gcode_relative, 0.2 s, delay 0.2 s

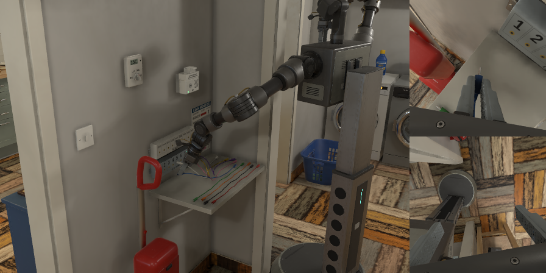R 280 -251 666, 0 0 -100, 34 -94 0, 110. L 402 695 123, 37 33 -87, 66 -75 0, 11. Base. Camera -1028 1897 966, 68 -65 -34, -69 -73 0

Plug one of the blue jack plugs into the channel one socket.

T2 G91 G1 X19.9 Y6.7 Z-6.9 A1.8 B-2.4 C-7.8 S0.0
